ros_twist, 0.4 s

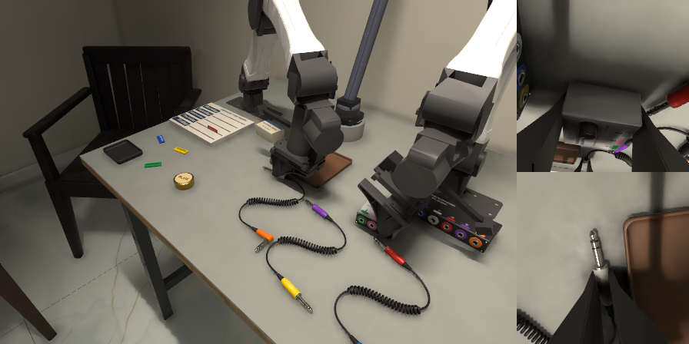R 273 -1 13, 5 -14 -99, -100 -5 -5, 12. L 253 272 17, 2 -43 -90, 100 4 0, 62. Camera 739 420 468, -56 -58 -59, -71 70 -2

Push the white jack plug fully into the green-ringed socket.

right_twist: {linear: {x: 0.016, y: 0.013, z: 0.051}, angular: {x: 0.14, y: 0.14, z: -0.30}}
right_gripper: {position: 0.002}
left_twist: {linear: {x: -0.019, y: -0.058, z: 0.062}, angular: {x: 0.01, y: 0.00, z: -0.01}}
left_gripper: {position: 0.052}
